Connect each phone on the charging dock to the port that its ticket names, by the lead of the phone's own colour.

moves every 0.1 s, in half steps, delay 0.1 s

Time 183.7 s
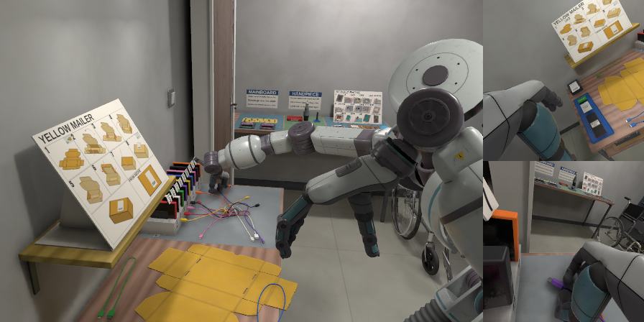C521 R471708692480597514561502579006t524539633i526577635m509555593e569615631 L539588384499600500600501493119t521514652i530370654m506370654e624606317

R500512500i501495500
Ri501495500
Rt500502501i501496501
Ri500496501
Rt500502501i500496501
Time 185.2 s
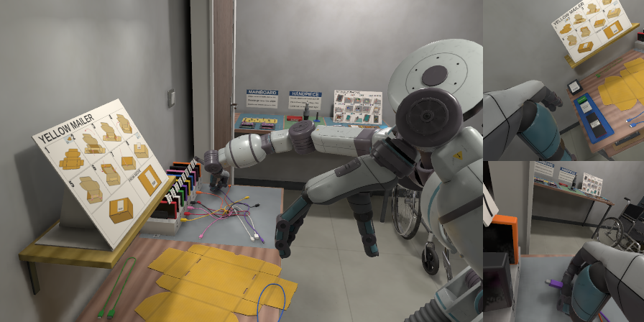C521 R472706692480597514561502579000t525550631i529563633m509555586e570613632 L539588384500600500600501492119t521514652i530370654m506370654e624606317

R500494500t501509496i501492496m500500496
Rm500500496
Rt502510495i502491495m500500496
Rm500501498
Rm500501499
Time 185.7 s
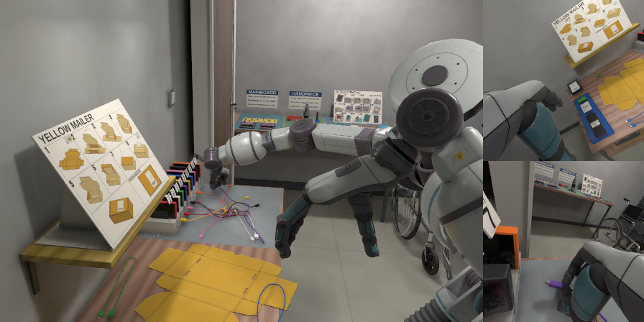C521 R472703691480597514561502579000t524549632i528563634m509555580e570612633 L539588384499600500600501493119t521514652i530370654m506370654e624606317

Rt501511495i500490495
R502500501
R505498507500502500500
R516494522t502512494
R529488541498504499500t502512494
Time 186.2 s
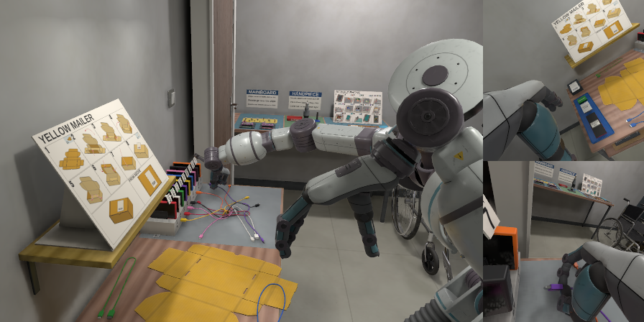C521 R472703692480597514561502579000t524550633i534561634m509556578e570612633 L539588384499600500600501493119t521514652i530370654m506370654e624606317

R544486557497506500500
R554488565497508500500
R560492570497508500500
R560496570496506499500
R561500571497506500500
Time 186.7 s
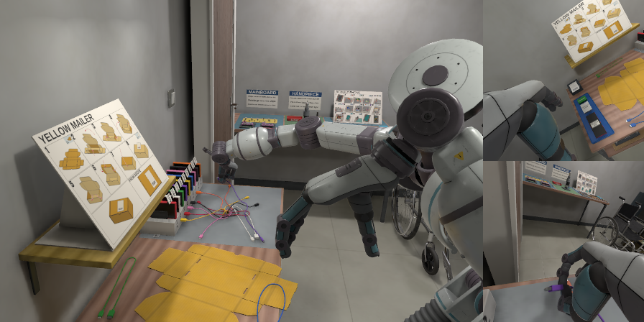C521 R483700706481597513565503576000t523550633i534561634m509556578e577611638 L539588384499600501600501492119t521514652i530370654m506370654e624606317

R563502569497508500500
R561502565497508500500
R554500560498506499500
R541500545500504500500
R525500527500502500500
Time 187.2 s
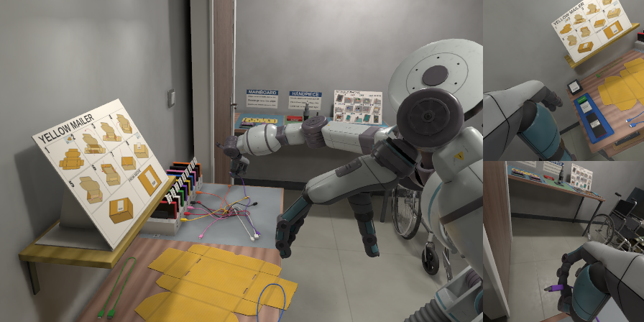C521 R499700724482598511570505571000t523550633i534561634m509556578e585611643 L539588384499600501600501492119t521514652i530370654m506370654e624606317

R510500513
R503500505
hold
hold
hold
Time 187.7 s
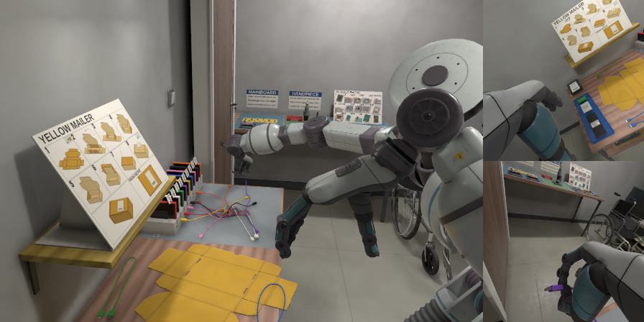C521 R502700727482598511571505571000t523550633i534561634m509556578e587612644 L539588384499600500600501493119t521514652i530370654m506370654e624606317

hold
R506500499500502500500
R516500500
R540500501498504499500
R564498502498506499500e564478535
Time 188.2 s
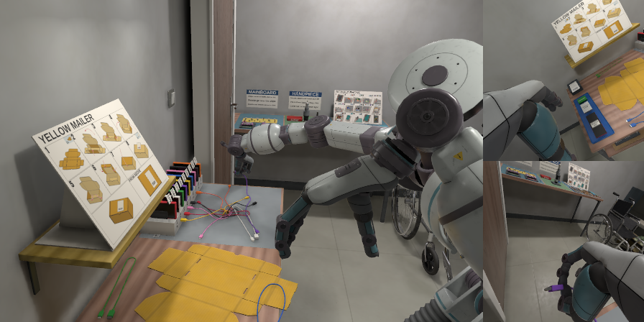C521 R504701727482598512571505570000t523550633i534561634m509556578e588611645 L538588384500600500600500493119t521514652i530370654m506370654e624606317

R584498503498506499500t503513493i496492495e584472542
R592498503497506500500t503515492i497490494e592478541
R589500509497508500500t504518490i498486491e584484532
R583500517497508498500t505520488i502482487
R573504524497508498500t507522486i505480485
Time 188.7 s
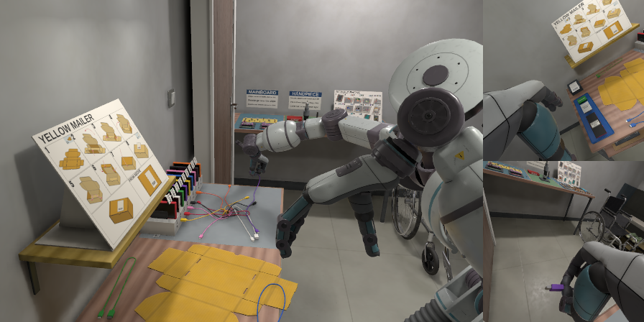C521 R526700729483598512576505565000t521551633i529563635m509556578e608606655 L539587384499600501600501492119t521514652i530370654m506370654e624606317

R565504531497508498500t506519489i503483488m500501499
R560502534498508499500t506515492i503486491m500501498
R556500536498508499500t505511495i502490494
R547500534498506499500m500499500
R529500531498504499500
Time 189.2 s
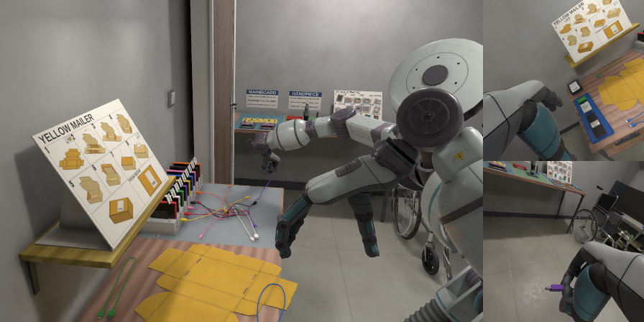C521 R542701737485598511580505560000t521550633i528563635m509557577e619605658 L539588384499600501600501492119t521514652i530370654m506370654e624606317

R494500523500500497500t505512494m500500501
R456498517502494497500
R421498510504490495500t505513494i502488493m500500501
R405498504504488495500t506516492i503486491
R399498500505486497500t506518490i503484489
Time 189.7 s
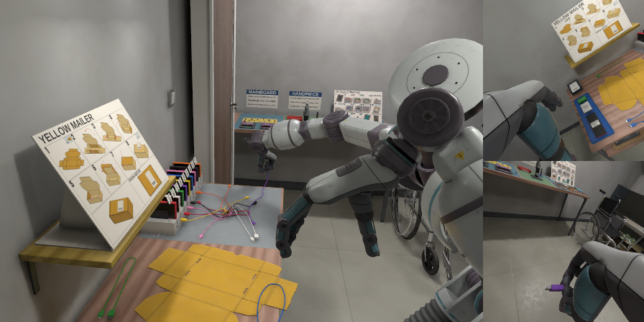C521 R534700742487599511578503563000t521551633i529563635m509556578e610607655 L539587384499600500600501493119t521514652i530370654m506370654e624606317

R401496494505486497500t506520488i503482487
R402496482504486498500t507522486i504480485
R404496470503486500500t508524484i505478483
R408496461503484500500
R409498457503484500500t507523486i504479485
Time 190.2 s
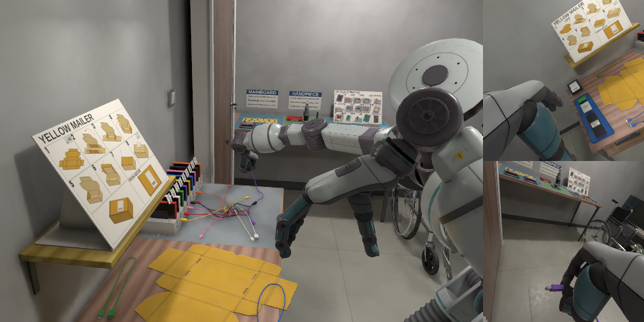C521 R509700738488599511570500572000t521551632i528562634m509556578e585614643 L539588384499600500600501493119t521514652i530370654m506370654e624606317

R410498455502486501500t507519489i504483488m500501499
R413498452502486501500t506515492i503486491m500501497
R422498444500484500500t506511495i502490494m500501498
R431500439500482500500m500499500
R442502432502482501500m500499502e509472515
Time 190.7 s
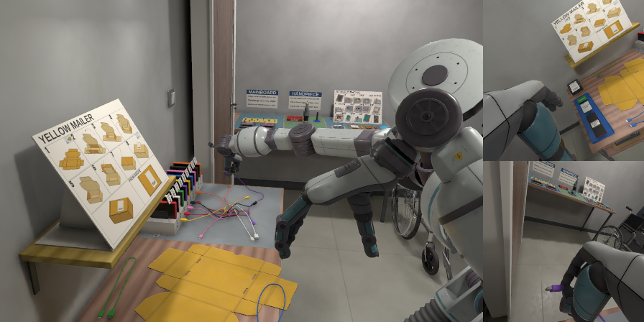C521 R487699724487599510559500581000t520551633i528562635m509557576e570617631 L538588384500600500600500493119t521514652i530370654m506370654e624606317

R449502429502482501500
R453502427500482500500t506513493i503489492
R453502427497482500500i503489493
R459504432497482500500t505512494i502490493
R467506439500484500500
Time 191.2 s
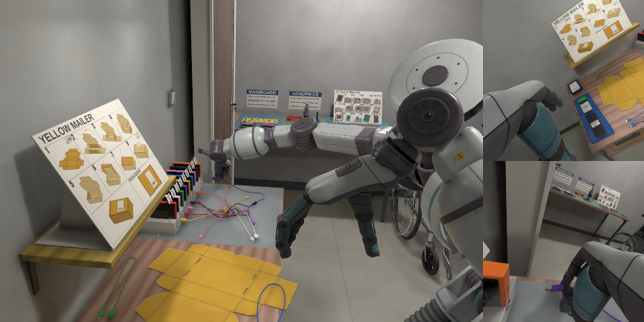C521 R474700706485599508545500589000t520551633i528562635m509556578e571611634 L539588384500600500600501493119t521514652i530370654m506370654e624606317

R476508446500486500500t506513494i503488493
R481510447499488502500t505512494i501490493
R484508452499488502500i502488493
R486508456499490502500i502489493
R491504470498494499500
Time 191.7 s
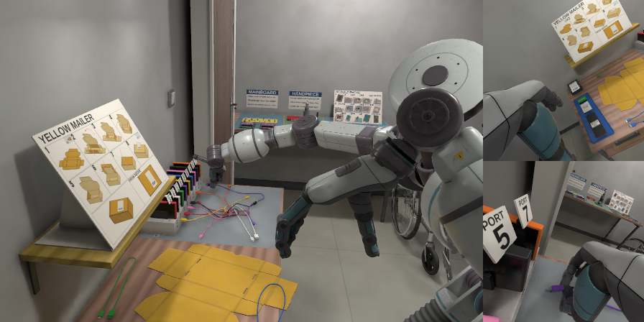C521 R468702692484598506534500594000t520551633i529562635m509556578e573609635 L539588384500600500600501493119t521514652i530370654m506370654e624606317

R494502482498496499500
hold
R500502497
hold
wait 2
R502500501t505509496i501492495
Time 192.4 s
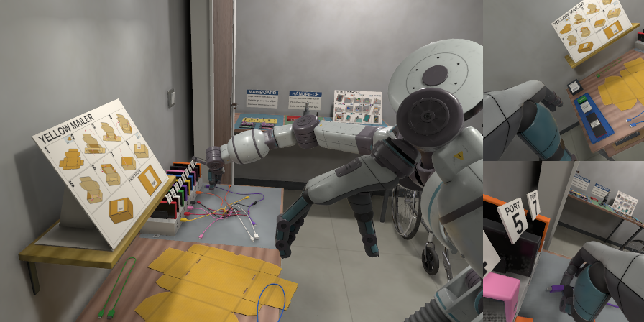C521 R467703688484599505531500595000t520551633i529562635m509556578e573609635 L539588384499600500600501493119t521514652i530370654m506370654e624606317

R503502502500502500500t505506498i501494497
R505504507500506500500t505505498i501496498
R505506507500508500500t504504499i500497498m500500501
R507506508500508500500t504503499m500500502
R508506506502508501500i500498499m500499504
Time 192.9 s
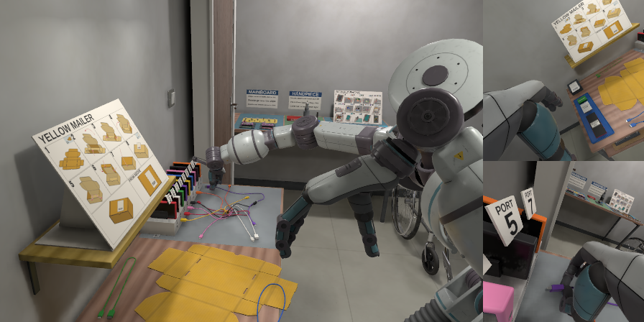C521 R468703689484599506535500594000t520550633i528563635m509556579e573610635 L539588384499600500600501493119t521514652i530370654m506370654e624606317

R508506506502508501500t504503499m500499504
R508506506500508500500m500499504
R505504507500508500500
R503504502t504502499m500500502
R502502501500502500500i500498499m500500502
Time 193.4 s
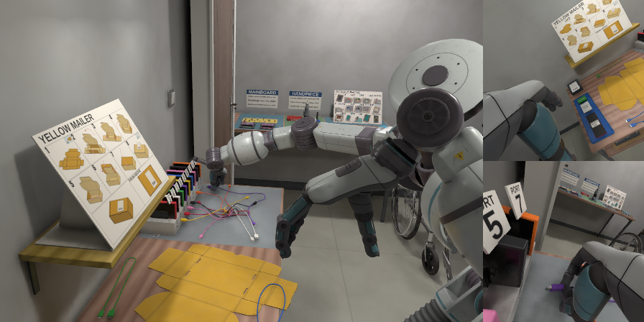C521 R470705691484598507541500591000t521550633i528563635m509554584e572611634 L539588384499600500600501493119t521514652i530370654m506370654e624606317

Rm500500503
hold
Rm500500502
Rm500500502
R502502501t504506497i501495497m500500501
R502506504502502501500t505510495i502491494m500500498
R504510508500504503500t505513494i502489493m500500496
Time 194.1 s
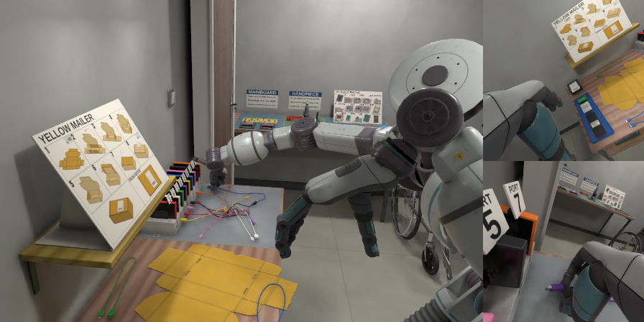C521 R470705691484598508542500591000t521550633i528563635m509554588e572611634 L539588384499600500600501493119t521514652i530370654m506370654e624606317

R505512509500506503500t505513494m500500496
R507512508500504503500m500500496
R503510505502502501500t505512494m500500497
R502504504502502501500t504506496i500494495m500500501
Rt503495499i498505499m500500507
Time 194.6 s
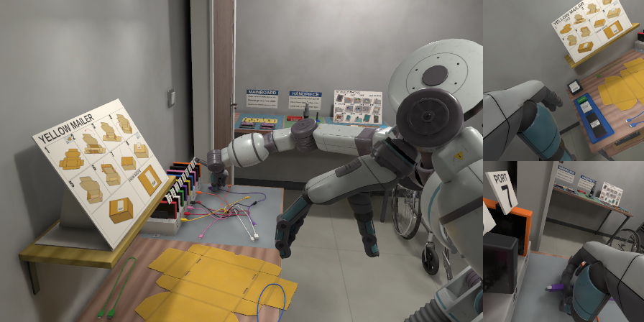C521 R471708693482598509545500589000t521551633i530563635m509554582e572613634 L539588384499600500600501492119t521514652i530370654m506370654e624606317

Rt503488501i498514500m500499509
Rt503487502i497516501m499500508
Rt502489501i497513501
Rt500496500i498505501m500501502
Rt500500499i500500501
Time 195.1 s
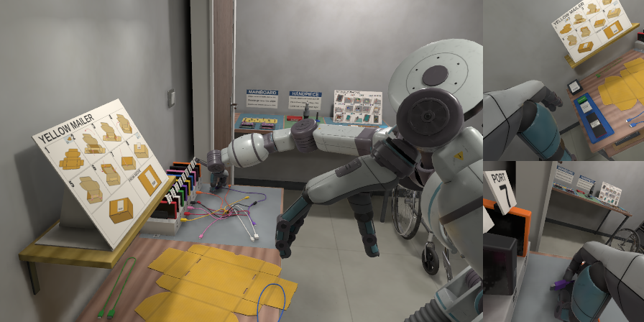C521 R471708693482598509546500589008t524538634i526579635m508554593e572613634 L539588384499600500600501493119t521514652i530370654m506370654e624606317

Ri500498500
hold
hold
R501500498500494503500
R502500497499488504500
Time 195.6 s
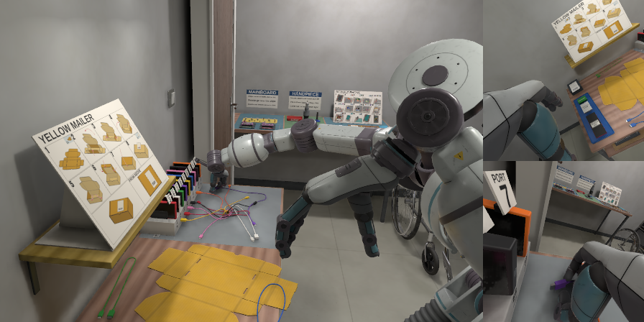C521 R471708693482598509546500589009t524538633i526579635m509554593e572613634 L539588384499600500600501493119t521514652i530370654m506370654e624606317

R502500497501486506500
R502500497501486506500
hold
R500500500
hold
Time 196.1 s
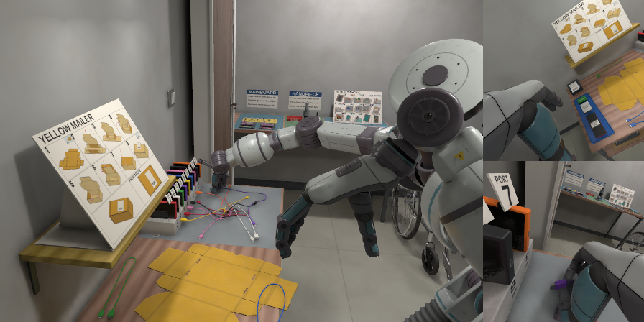C521 R472708693477597508536501593009t524538633i526579635m509554593e578611639 L539587384499600500600501492119t521514652i530370654m506370654e624606317

R498500499
hold
hold
R502496504
R505492507
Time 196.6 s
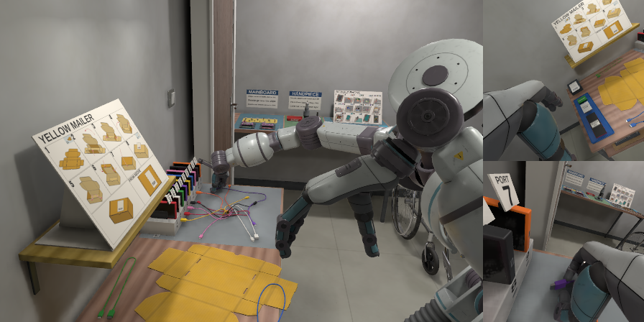C521 R471708692477597507536501593009t524538633i526579635m509554593e578611639 L539588384499600500600501493119t521514652i530370654m506370654e624606317

R510486510
R513482513499500502500
R519476512
R525474510500504500500
R526476505
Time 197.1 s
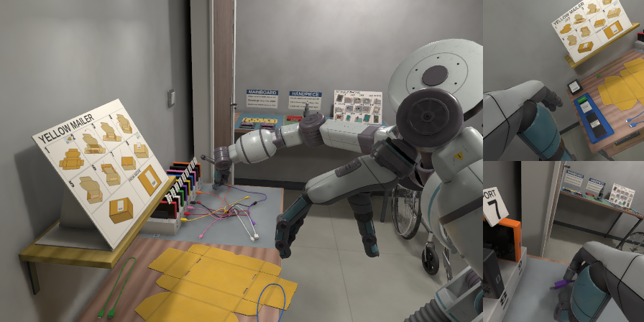C521 R474703695476597507536502593009t524538633i526579635m509554593e582609642 L539588384499600500600501492119t521514652i530370654m506370654e624606317

R520480503498504499500
R512490501
hold
hold
R500500500
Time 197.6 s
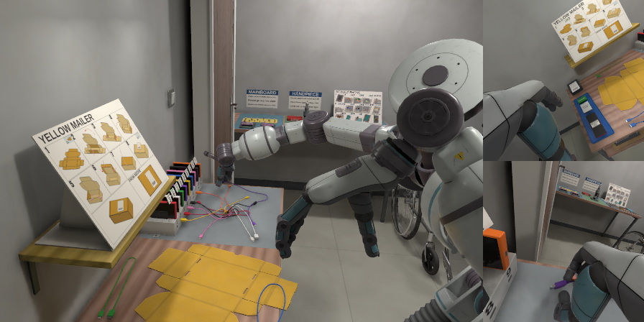C521 R478700696477597507539502592009t524538633i526579635m509554593e586606644 L539588384499600500600501493119t521514652i530370654m506370654e624606317

hold
hold
hold
R498504503500504500500t500497501i500503500
R493510505500508500500
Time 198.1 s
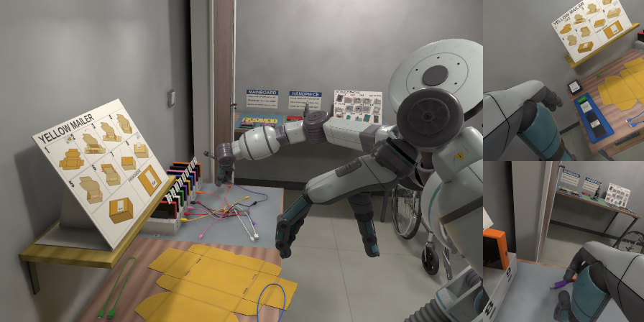C521 R478700696477597507539502592009t524537633i526579635m509554593e586606644 L539588384499600500600501493119t521514652i530370654m506370654e624606317

R491518508502512501500
R487522510502514501500t500499500
R489520511500516500500
R493518512501518498500
R496516512501518498500
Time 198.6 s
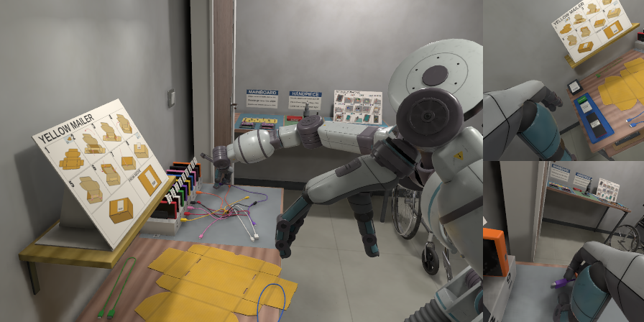C521 R476705699478597510550502587013t524535633i526582635m509554593e579610639 L539588384499600500600501493119t521514652i530370654m506370654e624606317

R496514512500518500500
R499512514500518500500
R500508516502516501500
R500504516502514501500
R504502518501514498500
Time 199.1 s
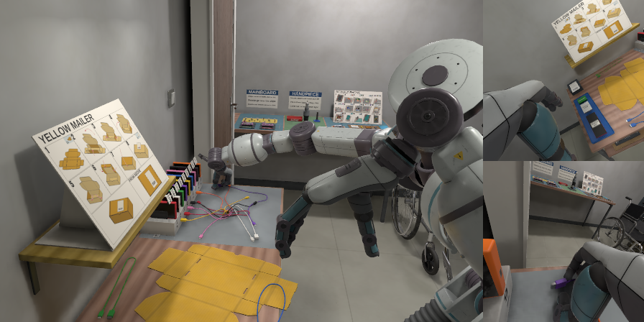C521 R475708702479597514562502578013t524535633i526582635m509554593e570616632 L539588384499600500600501493119t521514652i530370654m506370654e624606317

R503500515501512498500
R501500511500508500500
R502500507500504500500
hold
hold
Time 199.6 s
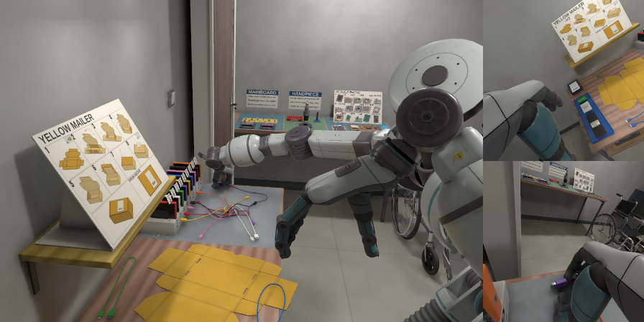C521 R476708705481597515568502573013t524535633i526582635m509554593e565619627 L539588384499600500600501493119t521514652i530370654m506370654e624606317

hold
hold
R497500498500494497500
R497500495498488496500
R496500489495480493500
R495500486492476491500
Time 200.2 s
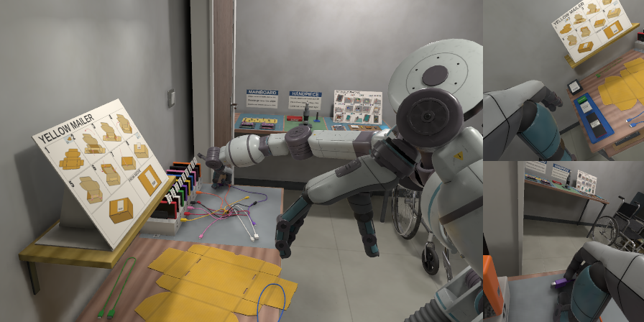C521 R476708705482597514566501575013t524535633i526582635m509554593e566619627 L539588384499600500600501493119t521514652i530370654m506370654e624606317

R495500483491476488500
R495500481493480489500
R496500479495482491500
R497500478495484491500
R499500479495484491500
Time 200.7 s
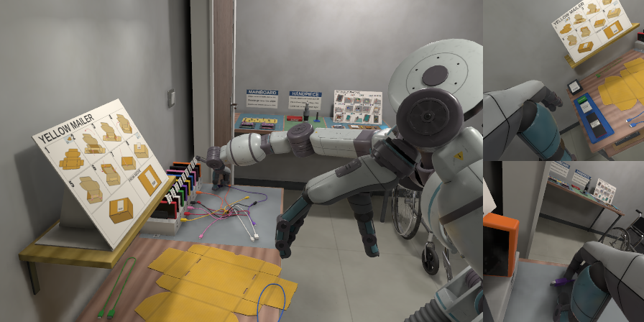C521 R475708700489599505550501587013t524535633i526582635m509554593e568616630 L539588384500600500600501493119t521514652i530370654m506370654e624606317

R498502480495486491500
R500500490497486495500
R501500496497488498500
R507500508498490499500
R506502512500490500500
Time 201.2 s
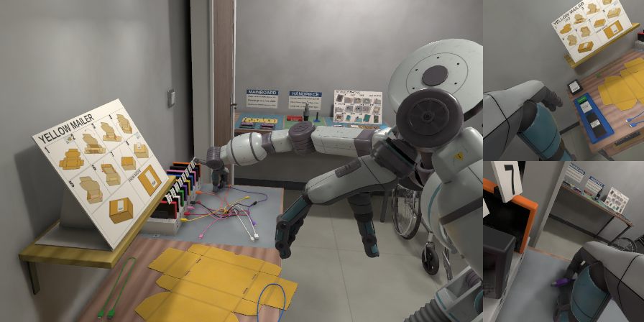C521 R475708696495600501538501592013t524535633i526582635m509554593e570615632 L539588384500600500600501492119t521514652i530370654m506370654e624606317

R506500515500492503500
R506500512
hold
R499502502500498500500
hold
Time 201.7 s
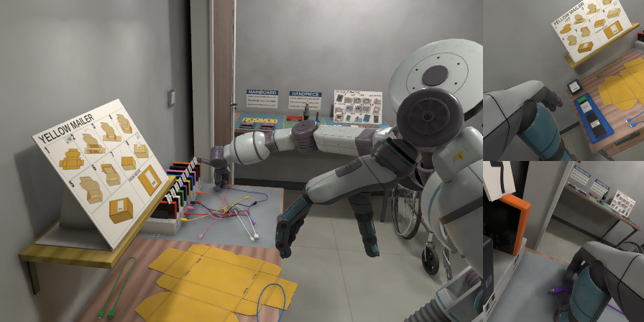C521 R477708699494600500533502594013t524535633i526581635m509554593e573614634 L539588384499600500600501492119t521514652i530370654m506370654e624606317

R500500500
hold
Ri499500500
Rt500502500i500498500e498492499
R502500497502498504500t500503499i500498499m500500499
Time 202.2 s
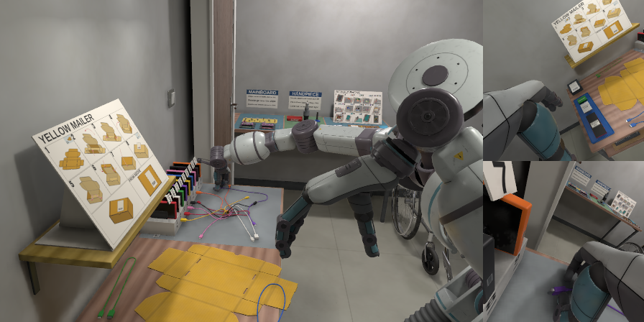C521 R477708699495600500532501595013t524535633i526582635m509554593e573614634 L539588384499600500600501493119t521514652i530370654m506370654e624606317

R503500492503494510500t500507498i501494498m500500496
R509500489505492514500t501510496i502491496
R510498487504490518500m500500496
R508498486504490518500t500495502i499505502m500500503
R507498488503490512500
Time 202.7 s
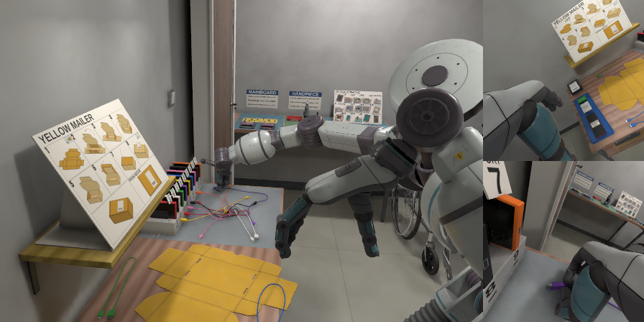C521 R477708697487599503528501596000t525544630i527573632m509554589e581610641 L539588384500600501600501492119t521514652i530370654m506370654e624606317

R505500491t499493503
R502500497500498503500
R500502500499500502500
hold
hold
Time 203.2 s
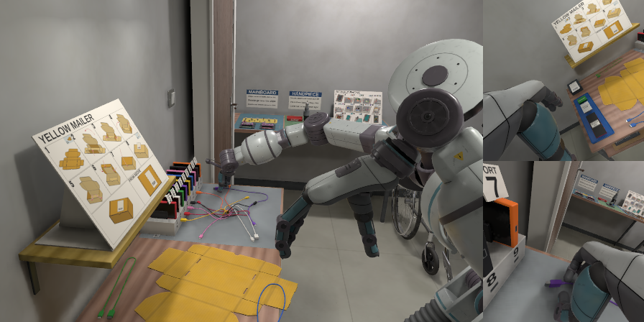C521 R478708695479598503523501597010t524537633i526580635m509554593e587608645 L539588384499600501600501493119t521514652i530370654m506370654e624606317

hold
R496498502500494503500
R493496505500486503500
R491494505500478503500
R486492505501474506500
